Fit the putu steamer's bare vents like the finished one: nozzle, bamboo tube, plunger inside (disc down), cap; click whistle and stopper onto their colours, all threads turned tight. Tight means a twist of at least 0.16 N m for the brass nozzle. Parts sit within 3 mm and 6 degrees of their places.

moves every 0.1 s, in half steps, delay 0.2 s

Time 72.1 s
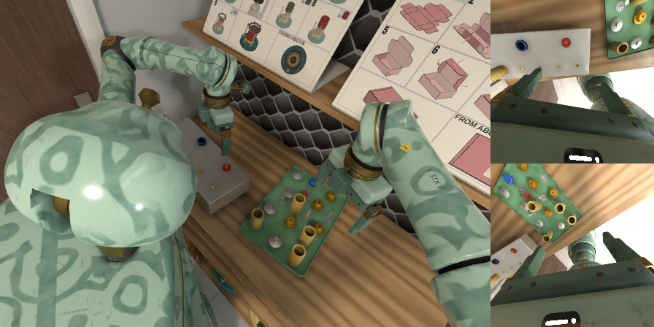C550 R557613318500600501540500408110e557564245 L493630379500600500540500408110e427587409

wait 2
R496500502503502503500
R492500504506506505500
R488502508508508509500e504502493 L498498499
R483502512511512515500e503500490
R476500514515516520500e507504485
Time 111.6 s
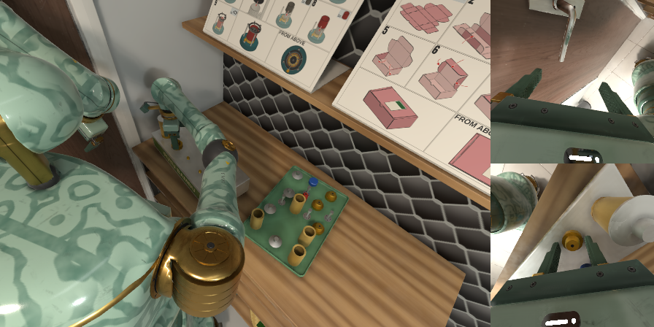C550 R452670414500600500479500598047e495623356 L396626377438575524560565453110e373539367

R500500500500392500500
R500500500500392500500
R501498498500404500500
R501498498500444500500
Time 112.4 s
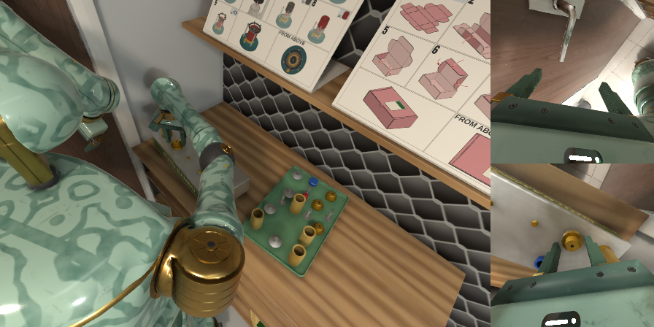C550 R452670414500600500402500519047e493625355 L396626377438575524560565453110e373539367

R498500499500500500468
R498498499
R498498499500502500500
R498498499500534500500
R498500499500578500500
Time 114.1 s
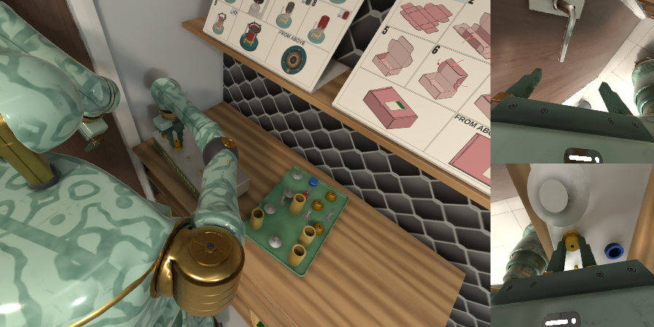C550 R452670414500600500577500564026e495621356 L396626377438575524560565453110e373539367

R500500497501612498500
R500500497501612498500
R500500497500612500500
R500500497498612499500
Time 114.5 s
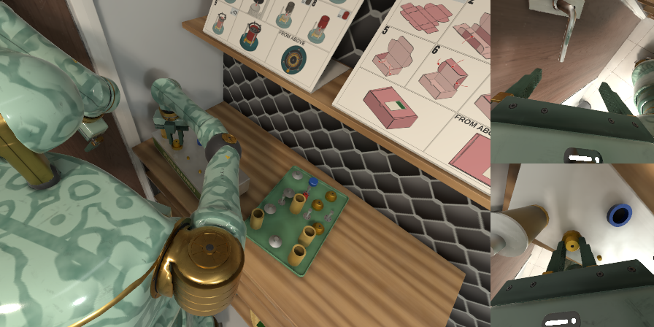C550 R452670414500600501597500477026e497618357 L396626377438575524560565453110e373539367

R500500497498598499500
R500500497498576499500
R498500499498548499500
R498500499498522499500
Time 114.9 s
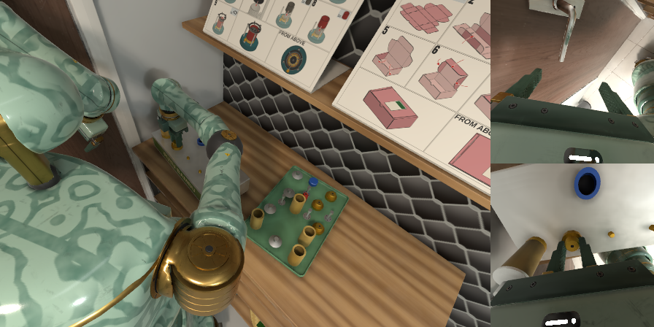C550 R452670414500600500563500423026e498616357 L396626377438575524560565453110e373539367

hold
hold
R498500499500502500521
hold
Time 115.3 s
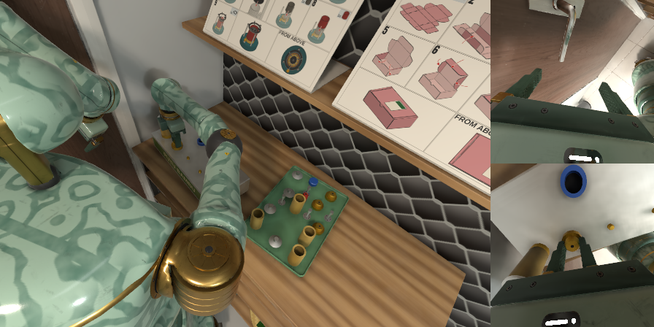C550 R452670414500600500551500414026e497615357 L396626377438575524560565453110e373539367

hold
hold
R501490498
R503470497
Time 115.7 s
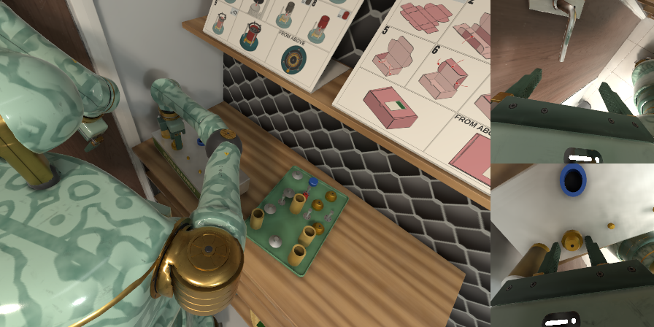C550 R452670414500600500551500414047e497616357 L396626377438575524560565453110e373539367

R516452493500496500500
R547448481500482500500
R578456471500464500500
R596476462500446500500
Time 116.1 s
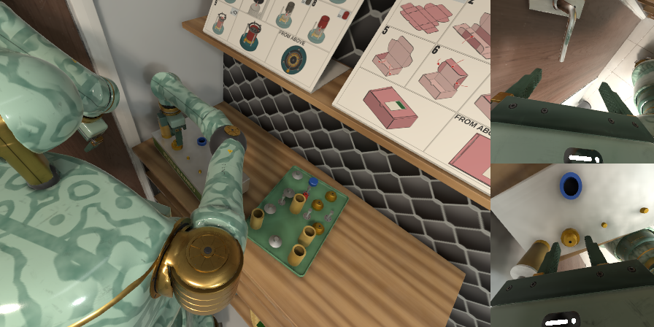C550 R456662412500600500556500417047e504612357 L396626377438575524560565453110e373539367

R603490460497434500500
R604502459497430500500
R604510459498430499500
R604514459498430499500e580536447
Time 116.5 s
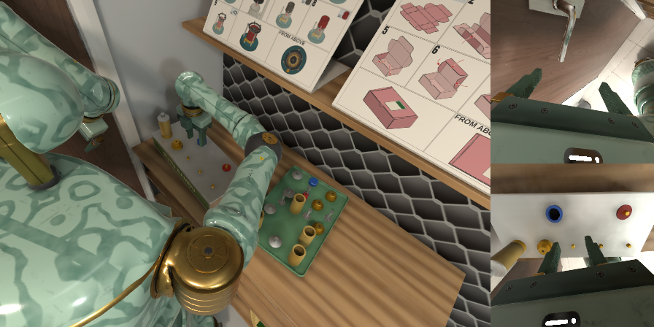C550 R475658405500600501583501444047e521612353 L396626377438575524560565453110e373539367

R602514458497430500500e573540443
R601518459497430500500e565538440
R603520460498428499500e561536436
R604518459498428499500e555534434
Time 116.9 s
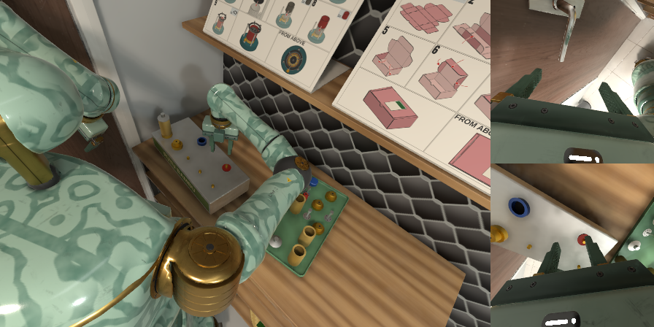C550 R499662395499600501600501498047e543622339 L396626377438575524560565453110e373539367

R602518458498430499500
R603516460500432500500
R604514462500430500500
R601512462498430499500e528524438
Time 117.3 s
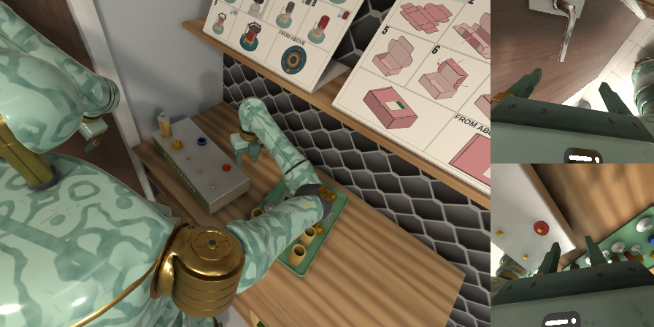C550 R519665388500600501590500543047e551627328 L396626377438575524560565453110e373539367

R601508462498430499500e524522439
R604502462500430500500e522516445
R603498463500430500500e518510450
R602494465500430500500e517502457
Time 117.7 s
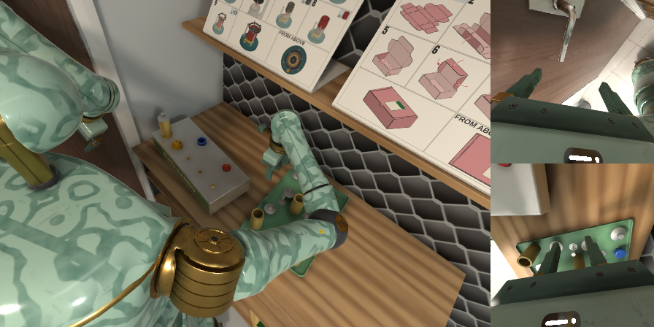C550 R544667379499600500551500586047e559633310 L396626377438575524560565453110e373539367

R603490463498436499500e520490460
R603488463498450499500e519486464
R599492465500466500500e511494470
R588508469501484498500
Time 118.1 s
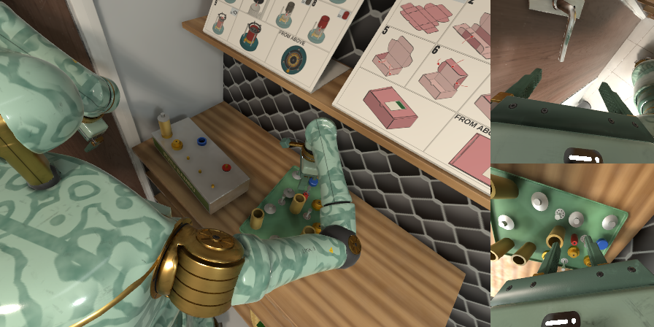C550 R564666372499600500511500599047e562633303 L396626377438575524560565453110e373539367

R567522475
R534528487
R508524496
R499514502
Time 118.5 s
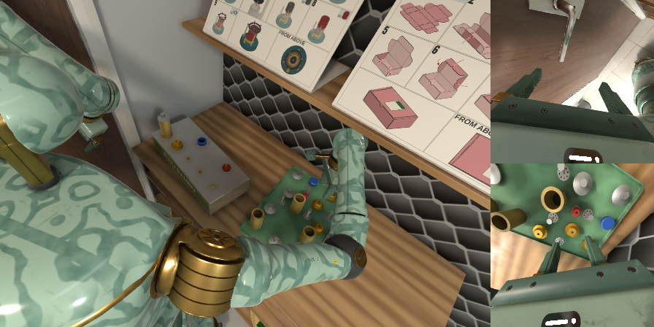C550 R581668366499600500500500600047e564633298 L396626377438575524560565453110e373539367

hold
hold
hold
R498500499500498500500
hold
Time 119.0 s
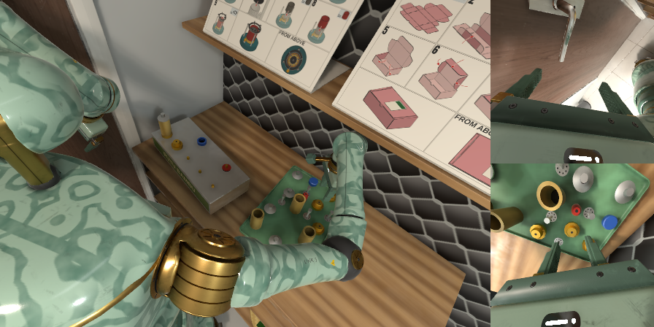C550 R581671366500600500500500600047e563635298 L396626377438575524560565453110e373539367

R498498499500500500500
hold
hold
R501524498
R503550500
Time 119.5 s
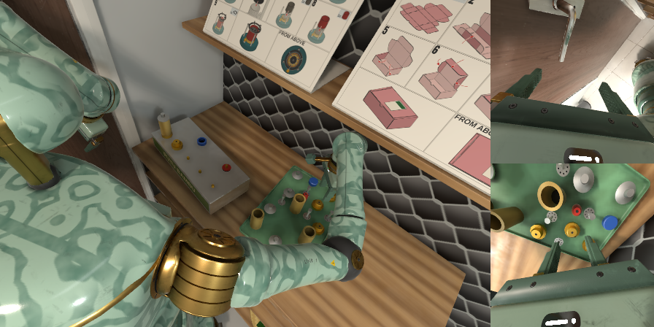C550 R581671366500600500500500600047e563635298 L396626377438575524560565453110e373539367

R501566498
R500566500
R498550499e482530500
R498530499
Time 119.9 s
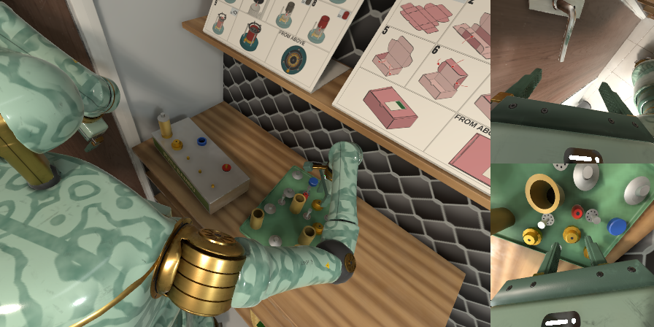C550 R581684366500600500500500600047e560641298 L396626377438575524560565453110e373539367

R501512498
R501504498
hold
hold
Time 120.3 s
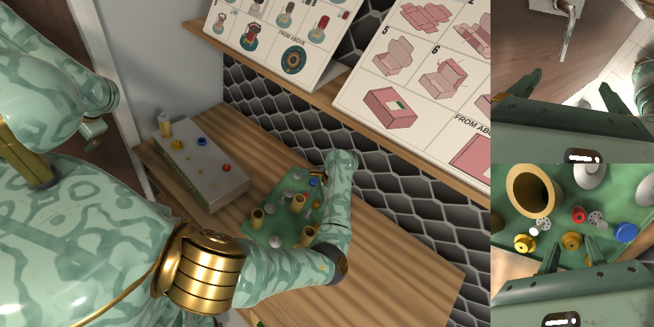C550 R581688366500600500500500600047e558644298 L396626377438575524560565453110e373539367

R498498499500500500460
R498498499500500500460
R500498500500500500465
hold
R500496500
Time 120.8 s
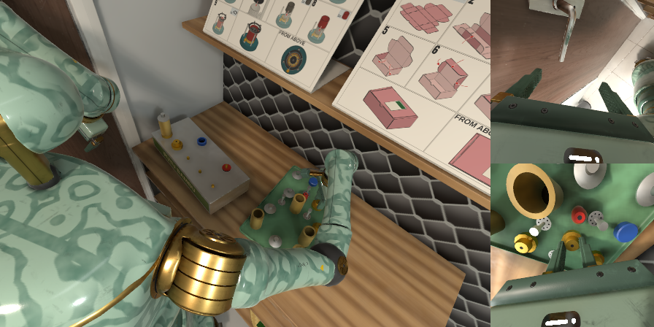C550 R581688366500600500500500600026e558644298 L396626377438575524560565453110e373539367

R498480499
R497458500
R492434504
R480418509500496500500
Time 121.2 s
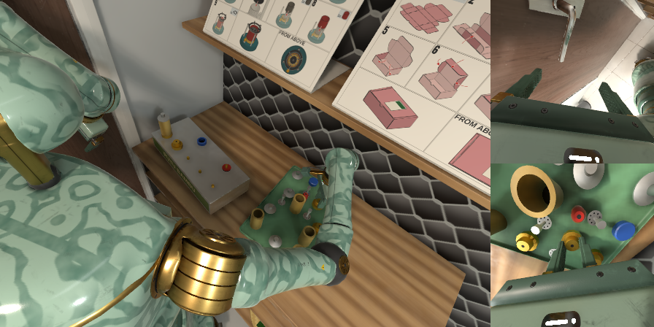C550 R581685366500600500500500600026e558643298 L396626377438575524560565453110e373539367

R460422517500480500500
R440436526499460502500
R424458533499436502500e501476530
R414478535499420502500e497484529
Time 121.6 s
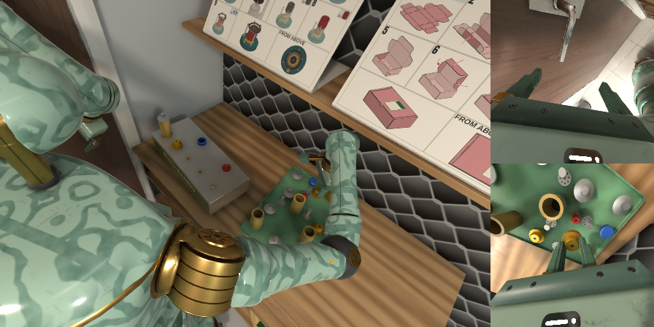C550 R575670368500600500490500599026e562636299 L396626377438575524560565453110e373539367

R408492533500412503500e492494532
R408500530500412503500e488502534
R405502528502412501500e485502534
R404502525502412501500e479504537
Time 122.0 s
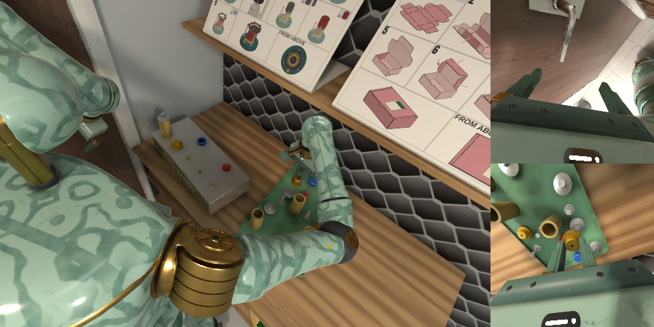C550 R557666376500600500436500577026e562632306 L396626377438575524560565453110e373539367

R404500522500412503500e478502539
R405500520499412502500e477500543
R404496519499412502500e476496545
R405490520500412503500e471496548
